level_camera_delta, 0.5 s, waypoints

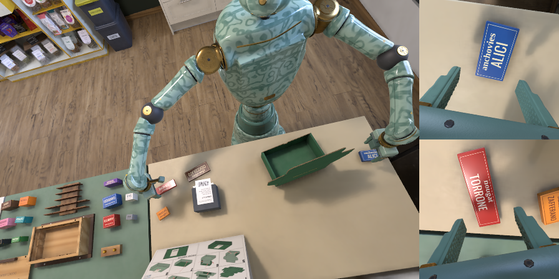R -461 992 188, -1 100 1, 45 1 -89, 67. L 547 993 325, 0 100 1, 6 1 -100, 78. Base. Camera 1061, -17 90 40, 98 19 0

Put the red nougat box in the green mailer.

R523548520500501500500 L530548499500499500500 B500500500
